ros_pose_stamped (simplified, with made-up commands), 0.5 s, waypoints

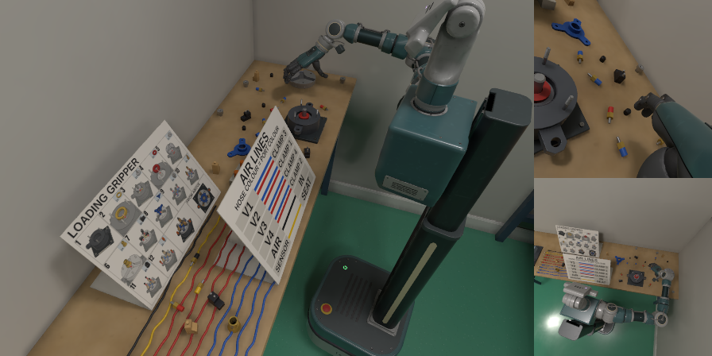R 524 -406 116, 0 0 -100, 73 68 0, 96, tips 15 -35 107, 21 129 108, 4 129 109, -13 130 105, -30 124 84. Base. Camera 45 758 884, 34 -59 -73, -87 -49 0
pose: {position: {x: 0.5243, y: -0.4060, z: 0.1162}, orientation: {x: -0.401, y: -0.916, z: -0.002, w: 0.001}}
gripper: {position: 0.0960}
thumb: {thumb_x: 0.0147, thumb_y: -0.0353, thumb_z: 0.1068}
index: {index_x: 0.0208, index_y: 0.1292, index_z: 0.1075}
middle: {middle_x: 0.0038, middle_y: 0.1294, middle_z: 0.1095}
ring: {ring_x: -0.0127, ring_y: 0.1301, ring_z: 0.1053}
little: {little_x: -0.0304, little_y: 0.1243, little_z: 0.0842}
base: {forward: 0.0000, left: 0.0000, turn_left: 0.000}

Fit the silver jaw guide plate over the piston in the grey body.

pose: {position: {x: 0.5634, y: -0.4970, z: 0.1138}, orientation: {x: -0.674, y: -0.739, z: 0.000, w: -0.003}}
thumb: {thumb_x: 0.0146, thumb_y: -0.0352, thumb_z: 0.1067}
index: {index_x: 0.0209, index_y: 0.1293, index_z: 0.1074}
middle: {middle_x: 0.0038, middle_y: 0.1293, middle_z: 0.1096}
ring: {ring_x: -0.0127, ring_y: 0.1300, ring_z: 0.1054}
little: {little_x: -0.0303, little_y: 0.1240, little_z: 0.0843}
